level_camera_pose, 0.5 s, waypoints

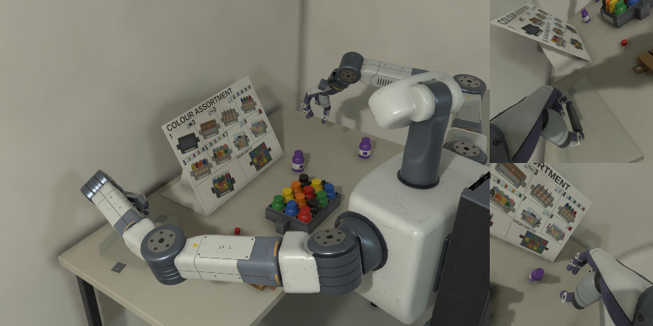R 213 862 1576, 0 100 0, -68 0 73, 42, tips 15 18 125, 24 75 125, 6 75 125, -10 40 66, -21 39 60. L -314 993 1202, 0 100 0, -40 0 -92, 38, tips 15 -11 125, 15 -85 126, 6 -43 74, -10 -40 66, -21 -39 60. Base. Camera 1833, -1 55 84, 100 2 0
R553715644500600500432500573042t500500500i500500500m500500500r500500500l500500500 L421748551500600500460500408038t500500500i500500500m500500500r500500500l500500500 B500500500

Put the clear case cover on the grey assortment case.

Ri500501500 L421748551500600500460500408020t502481498i502520498m500500495r500500495l501499495
